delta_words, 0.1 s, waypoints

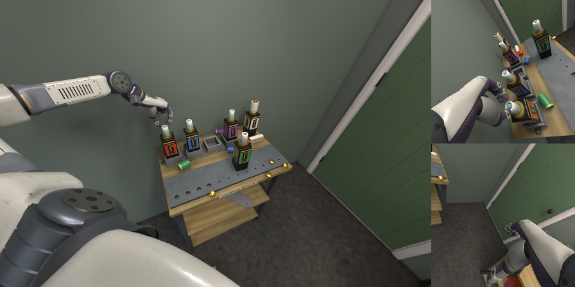R 587 373 -4, 0 100 0, 53 0 85, 96, tips 15 -12 123, 21 106 124, 4 106 125, -13 107 122, -28 104 102. L -226 396 541, 0 100 0, -79 0 -62, 20, tips 15 -29 124, 24 -65 125, 6 -64 125, -9 -40 66, -22 -39 60. Base. Head 32 44. Camera 643, 0 69 72, 100 0 0

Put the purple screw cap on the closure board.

R near 1 L up 14 cw 1t500500500i500500500m500500500r500500500l500500499
